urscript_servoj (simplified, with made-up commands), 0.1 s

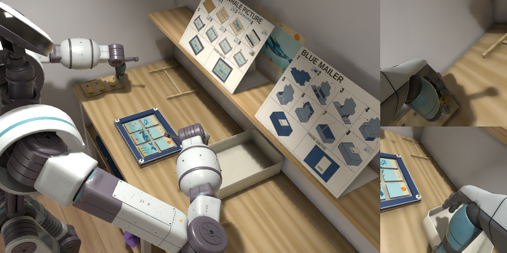R joints 68 45 -78 114 43 -57 38, 617 -52 135, 0 1 -100, 82 58 0, 110, tips 22 -7 153, 34 123 155, 9 123 155. L joints 26 64 -26 90 27 -79 92, 592 681 57, 0 -1 -100, -29 -96 0, 15, tips 22 -40 153, 33 -75 155, 9 -76 154. Torso joints 547. Base. Camera -25 -972 1342, 40 61 -68, 86 -51 5
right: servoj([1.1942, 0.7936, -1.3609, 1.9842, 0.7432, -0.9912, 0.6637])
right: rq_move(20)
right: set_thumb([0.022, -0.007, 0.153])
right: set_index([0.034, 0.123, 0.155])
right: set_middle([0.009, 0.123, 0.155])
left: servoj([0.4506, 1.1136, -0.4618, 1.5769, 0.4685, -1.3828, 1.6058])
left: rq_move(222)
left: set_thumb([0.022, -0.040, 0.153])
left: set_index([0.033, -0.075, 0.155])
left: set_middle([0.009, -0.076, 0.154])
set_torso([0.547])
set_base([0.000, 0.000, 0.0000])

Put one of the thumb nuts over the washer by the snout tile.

right: set_index([0.033, 0.123, 0.154])
left: servoj([0.4394, 1.1390, -0.4701, 1.6553, 0.4793, -1.3361, 1.5264])
left: rq_move(254)
left: set_thumb([0.023, -0.050, 0.150])
left: set_index([0.032, -0.069, 0.152])
left: set_middle([0.009, -0.070, 0.152])
set_base([0.000, 0.000, -0.0001])
